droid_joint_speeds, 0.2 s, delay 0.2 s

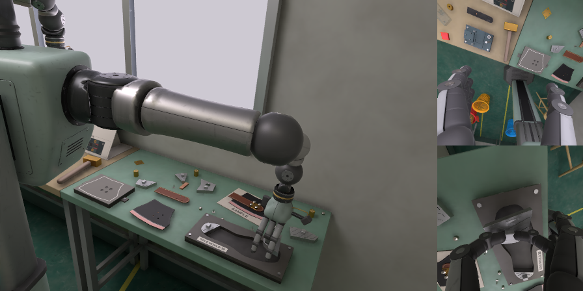R joints 89 104 -112 96 -73 -1 -75, 234 -636 72, -10 4 -99, -91 41 11, 11, tips 0 -16 129, 23 79 145, 0 13 130, -23 79 145. L joints 145 36 -123 118 -72 39 -105, 446 190 396, 0 0 -100, 0 -100 0, 126, tips 0 76 145, 23 -74 147, 0 -74 147, -23 -74 147. Torso joints 789. Base. Camera -495 -558 701, 90 14 -42, 19 -98 8

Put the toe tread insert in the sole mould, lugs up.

[0.00, -0.01, 0.01, -0.02, -0.02, 0.02, 0.00, 1.00, 0.000, 0.000, 0.000, 0.000, 0.000, 0.000, 0.000, 0.000, 0.000, 0.000, 0.000, 0.000, 0.00, 0.00, 0.00, 0.00, 0.00, 0.00, 0.00, 0.00, 0.000, 0.000, 0.000, 0.000, 0.000, 0.000, 0.000, 0.000, 0.000, 0.000, 0.000, 0.000, 0.000, 0.000, 0.000, 0.00]
